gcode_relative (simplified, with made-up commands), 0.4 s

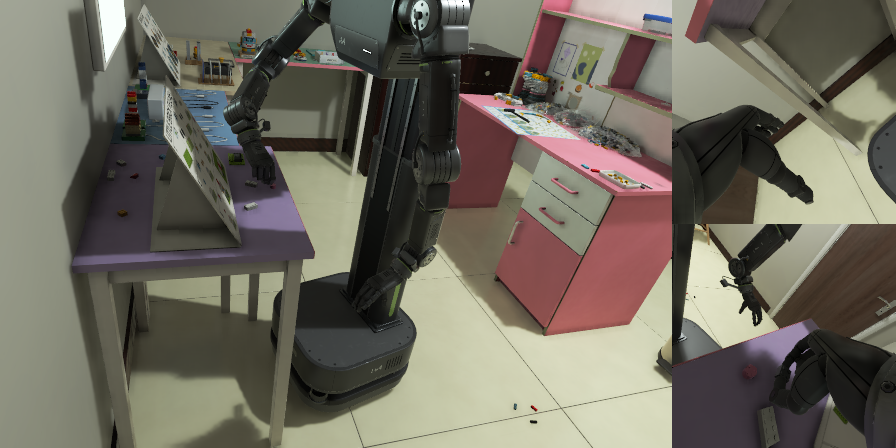R 310 -65 785, -6 8 -100, -14 99 9, 6, tips 15 25 90, 15 50 92, 5 38 53, -8 34 48, -18 34 43. L 115 246 539, 22 9 -97, -97 8 -21, 81, tips 13 10 103, 18 -89 104, 3 -90 105, -11 -90 102, -24 -88 86. Base. Camera 781 972 1361, -49 -70 -51, -85 50 13

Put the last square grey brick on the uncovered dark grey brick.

T1 G91 G1 X1.8 Y-49.0 Z1.4 A2.0 B2.2 C-15.6 S0.0
T1 M100 (ring) -0.9 0.9 -1.5
T2 G91 G1 X-0.1 Y-0.3 Z0.2
